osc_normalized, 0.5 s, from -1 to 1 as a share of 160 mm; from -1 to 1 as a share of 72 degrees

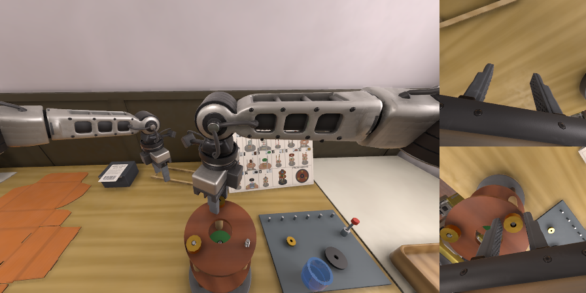R 340 68 258, 1 0 -100, 97 -25 1, 34. L 480 320 161, 0 0 -100, -50 -87 0, 58. Base. Camera 127 19 550, 82 18 -54, 21 -98 0

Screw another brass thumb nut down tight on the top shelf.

[0.001, -0.001, -0.001, 0.003, 0.004, -0.122, 0.69, 0.000, 0.000, 0.000, 0.000, 0.000, 0.000, -0.05, 0.000, 0.000, 0.000]
